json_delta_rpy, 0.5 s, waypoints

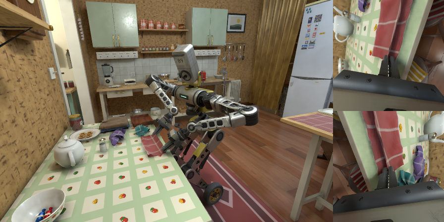R 396 57 777, 75 -4 -67, 66 -11 74, 4. L 433 266 777, 65 -39 -65, -66 11 -74, 4. Base. Camera 796 983 1268, -45 -84 -31, -87 48 -4

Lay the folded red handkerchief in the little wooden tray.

{"right": {"position": {"x": 4.1, "y": -1.1, "z": 5.5}, "rotation": {"roll": 0.0, "pitch": 0.0, "yaw": -0.1}, "grip": 0.18}, "left": {"position": {"x": 5.0, "y": -0.3, "z": 6.2}, "grip": 0.18}, "base": {"forward": 0.0, "left": -0.1, "turn_left": 0.0}}
